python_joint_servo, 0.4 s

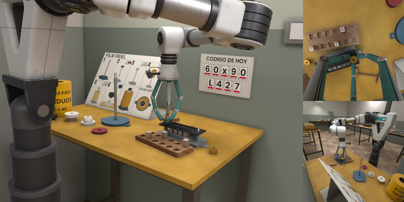R joints 77 42 -88 105 -103 85 -161, 459 -108 865, 1 0 -100, 71 70 0, 27, tips 0 -19 200, 18 10 199, -17 10 199. Torso joints 379. Base. Camera -329 -737 1162, 73 65 -23, 67 -74 3
arm.servo_j([1.351, 0.730, -1.544, 1.830, -1.793, 1.489, -2.811])
arm.gripper.move(0.027)
arm.move_thumb(0.000, -0.019, 0.200)
arm.move_index(0.018, 0.010, 0.199)
arm.move_middle(-0.017, 0.010, 0.199)
torso.move(0.379)
base.move(0.000, 0.000, 0.000)

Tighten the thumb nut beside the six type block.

arm.servo_j([1.334, 0.728, -1.522, 1.827, -1.799, 1.504, -2.509])
arm.gripper.move(0.008)
arm.move_thumb(0.000, -0.015, 0.199)
arm.move_index(0.013, 0.008, 0.199)
arm.move_middle(-0.012, 0.008, 0.199)
